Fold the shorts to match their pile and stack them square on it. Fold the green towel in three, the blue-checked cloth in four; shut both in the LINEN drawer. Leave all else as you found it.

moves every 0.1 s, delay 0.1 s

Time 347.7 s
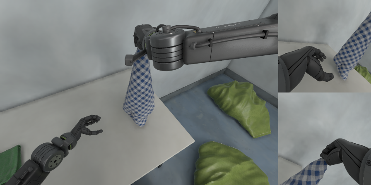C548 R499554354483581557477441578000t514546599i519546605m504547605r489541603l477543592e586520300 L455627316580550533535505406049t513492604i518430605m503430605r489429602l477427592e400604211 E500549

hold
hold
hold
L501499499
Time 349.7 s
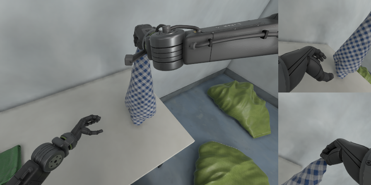C548 R499554354483581557477441577000t514546599i519546605m504547605r489541603l477543592e586520300 L456626316580550533535505407049t513492604i518430605m503430605r489429602l477427592e400605210 E500549

hold
hold
hold
hold
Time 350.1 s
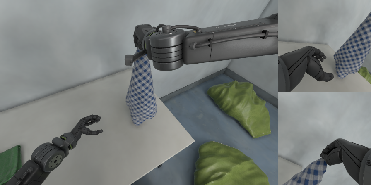C548 R499554354483581557477441577000t514546599i519546605m504547605r489541603l477543592e586520300 L456626316580550533535505407049t513492604i518430605m503430605r489429602l477427592e400605210 E500549

hold
hold
hold
hold
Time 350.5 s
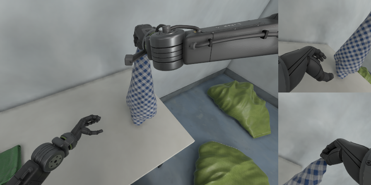C548 R499554354483581557477441577000t514546599i519546605m504547605r489541603l477543592e586520300 L456626316580550533535505407049t513492604i518430605m503430605r489429602l477427592e400605210 E500549

hold
hold
hold
hold
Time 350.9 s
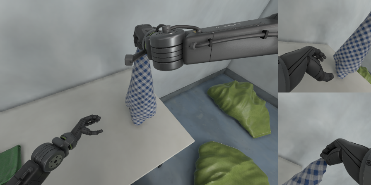C548 R499554354483581557477441577000t514546599i519546605m504547605r489541603l477543592e586520300 L456626316580550533535505407049t513492604i518430605m503430605r489429602l477427592e400605210 E500549

hold
hold
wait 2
R501498498 L501498499
R501494498e500492499 L501494499e498494502
